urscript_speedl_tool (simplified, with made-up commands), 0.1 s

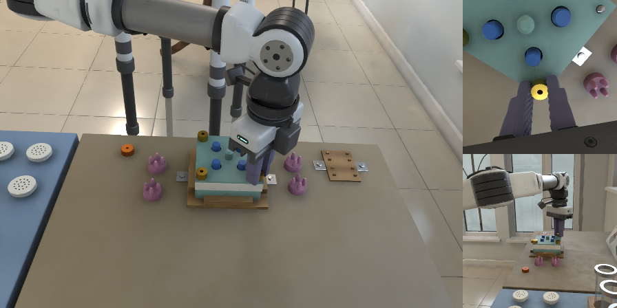R 77 421 400, 0 100 1, 65 -1 76, 17. Base. Camera 489, 6 69 72, 100 -8 0

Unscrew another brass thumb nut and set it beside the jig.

speedl(in_tool([-0.003, 0.009, 0.000, 0.08, 0.01, -2.22]), a=5)
rq_move(229)
set_base([0.000, 0.000, 0.00])
